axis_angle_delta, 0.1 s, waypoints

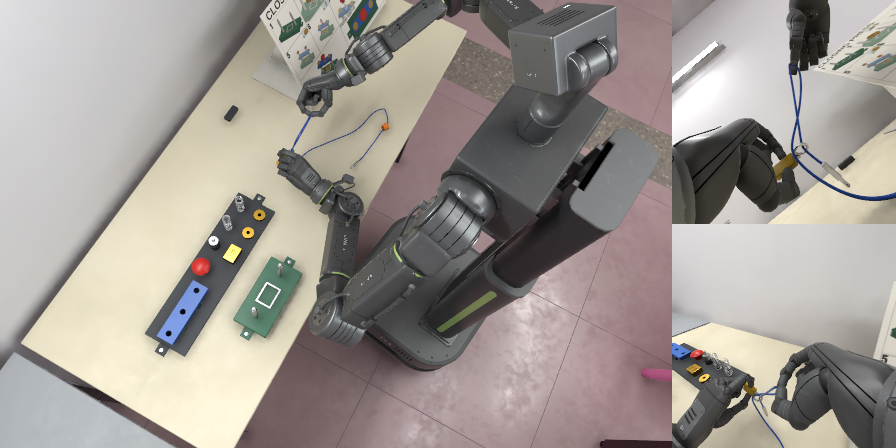R 471 83 158, -22 63 -74, 95 33 0, 0, tips 15 33 91, 18 42 92, 6 38 53, -8 36 47, -18 35 43. L 482 177 70, 88 3 -47, -47 -2 -88, 5, tips 15 -26 90, 15 -50 92, 6 -38 53, -8 -36 47, -18 -35 43. Base. Camera 80 643 1292, 15 -32 -94, -79 -60 8

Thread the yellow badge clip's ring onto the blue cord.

right position: -0.2 1.5 0.7; rotation: -0.97 -0.21 0.10 0.4; gripper: 0.0; thumb: 0.0 0.8 -0.5; index: -0.1 -0.7 -0.5; middle: 0.0 0.0 0.0; ring: 0.0 -0.1 0.1; little: 0.0 0.0 0.0
left position: 0.0 1.4 0.1; rotation: 0.28 0.96 0.07 0.4; gripper: 0.0; thumb: 0.0 -0.5 -0.2; index: 0.1 0.6 -0.3; middle: 0.0 0.0 0.0; ring: 0.0 0.0 0.0; little: 0.0 0.0 0.0
base: 0.0 0.0 0.0
